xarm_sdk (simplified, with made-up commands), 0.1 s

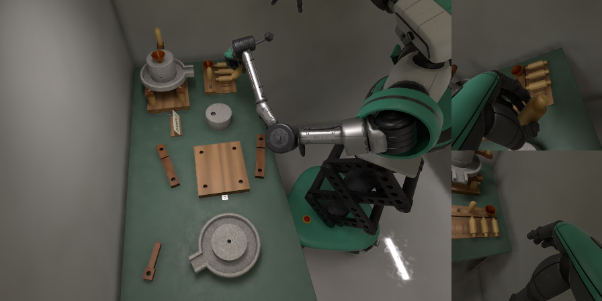R 558 -217 402, -1 0 -100, 100 0 -1, 96, tips 15 -12 123, 21 106 124, 4 106 125, -13 107 122, -28 104 102. L 605 38 248, -9 -17 -98, -82 57 -2, 23, tips 15 -29 123, 22 -68 125, 4 -68 125, -13 -63 122, -28 -66 109. Base. Camera 169 827 976, 31 -47 -83, -84 -55 0
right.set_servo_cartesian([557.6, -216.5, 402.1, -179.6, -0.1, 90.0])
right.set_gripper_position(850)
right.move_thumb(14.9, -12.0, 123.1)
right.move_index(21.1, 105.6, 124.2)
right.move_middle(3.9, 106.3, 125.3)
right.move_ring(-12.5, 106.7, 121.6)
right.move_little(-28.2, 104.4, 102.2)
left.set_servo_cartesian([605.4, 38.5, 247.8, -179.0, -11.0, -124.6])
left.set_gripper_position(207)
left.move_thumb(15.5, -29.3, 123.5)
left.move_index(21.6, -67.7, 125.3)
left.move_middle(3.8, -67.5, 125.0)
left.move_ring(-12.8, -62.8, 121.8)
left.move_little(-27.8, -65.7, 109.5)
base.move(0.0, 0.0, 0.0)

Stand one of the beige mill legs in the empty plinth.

right.set_servo_cartesian([556.9, -215.0, 403.4, -179.7, 0.1, 90.0])
left.set_servo_cartesian([604.9, 39.7, 248.9, -178.9, -11.1, -124.6])
left.set_gripper_position(75)
left.move_thumb(17.4, -54.3, 114.4)
left.move_index(20.4, -51.6, 120.2)
left.move_middle(4.5, -59.3, 121.9)
left.move_ring(-12.8, -62.5, 121.7)
left.move_little(-27.6, -65.9, 109.5)
base.move(16.7, 7.4, 5.4)
